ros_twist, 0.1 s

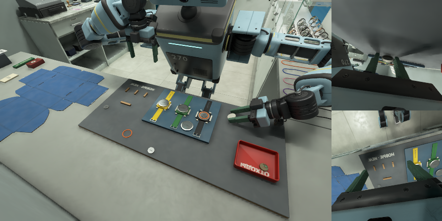R 342 -129 180, 0 0 -100, 0 100 0, 110. L 391 297 28, 1 -82 -58, 100 2 0, 41. Base. Camera 869 262 493, -61 -35 -71, -45 89 -5

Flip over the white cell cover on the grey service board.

right_twist: {linear: {x: 0.000, y: 0.000, z: 0.000}, angular: {x: 0.00, y: 0.00, z: 0.00}}
right_gripper: {position: 0.110}
left_twist: {linear: {x: 0.000, y: 0.000, z: 0.000}, angular: {x: 0.00, y: 0.00, z: 0.00}}
left_gripper: {position: 0.046}
cmd_vel: {linear: {x: 0.000, y: 0.000}, angular: {z: 0.00}}
